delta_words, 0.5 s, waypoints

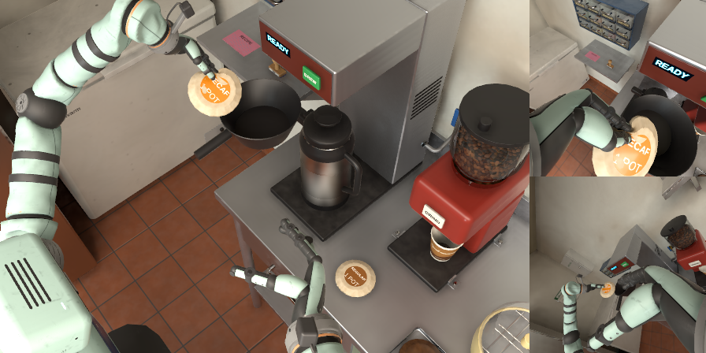R -46 616 330, -78 -2 63, 60 25 76, 81, tips 13 -10 103, 18 89 104, 3 90 105. L -163 770 818, 61 71 -36, 8 -51 -86, 0, tips 10 -25 104, 19 -34 103, 4 -41 105. Camera 2291, -6 81 58, 100 7 0

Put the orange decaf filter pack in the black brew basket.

R up 1 near 2 tipaway 0 L right 89 down 38 away 1 tipaway 9 cw 2 tipleft 2t504485496i498504498m500503498
